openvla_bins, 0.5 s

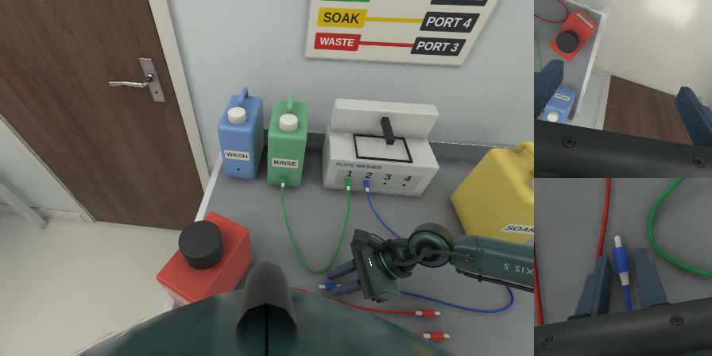R 145 224 552, -62 55 57, -3 -74 68, 23. L -286 -97 39, 0 67 74, -100 0 0, 110. Base. Head 0 48. Camera 581, 0 -67 -74

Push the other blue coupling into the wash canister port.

127 130 129 128 128 128 1 128 128 128 128 128 128 255 128 128 128 128 128
